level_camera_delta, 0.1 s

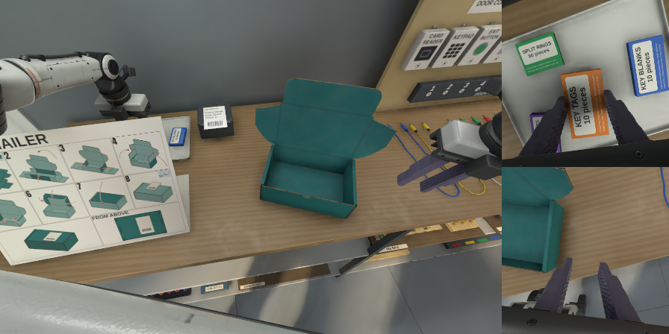R 359 392 263, -8 98 21, 96 14 -26, 40. L -365 518 530, 0 100 7, 100 1 -3, 56. Base. Head 10 52. Camera 554, 0 79 62, 100 0 0

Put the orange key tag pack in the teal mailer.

R500500500 L501473500500500500491 B500500500 E499499
